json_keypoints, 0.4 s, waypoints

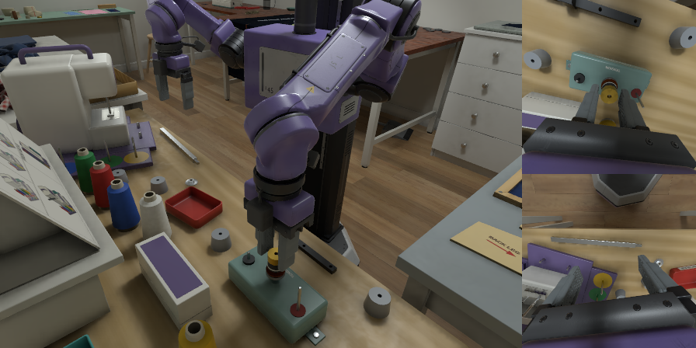R 379 -190 163, 0 0 -100, 0 100 0, 94. L 614 342 105, 0 0 -100, 12 99 0, 35. Base. Camera 932 574 498, -65 -54 -53, -64 77 1
{"right": {"points": [378.6, -190.3, 283.1, 378.8, -247.4, 163.2, 378.5, -133.4, 163.1]}, "left": {"points": [613.9, 342.3, 225.4, 617.2, 369.4, 105.4, 610.8, 314.7, 105.5]}, "base": [0.0, 0.0, 0.000]}

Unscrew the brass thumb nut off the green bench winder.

{"right": {"points": [378.6, -190.4, 283.1, 378.8, -247.5, 163.1, 378.5, -133.5, 163.1]}, "left": {"points": [613.6, 342.8, 225.1, 638.5, 353.7, 105.1, 588.0, 331.4, 105.2]}, "base": [-0.2, 0.0, 0.000]}
